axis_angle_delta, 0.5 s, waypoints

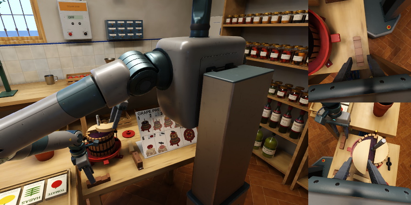R 473 203 1009, 2 38 -92, 100 -8 -1, 55. L 349 388 819, -2 -17 -99, -99 15 0, 54. Base. Camera -385 484 1528, 76 -51 -40, -56 -83 -1

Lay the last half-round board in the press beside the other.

right position: 1.2 4.7 -1.8; rotation: 0.08 -0.03 -1.00 4.5; gripper: 4.5
left position: 0.0 -0.1 0.0
base: 0.0 0.0 0.0
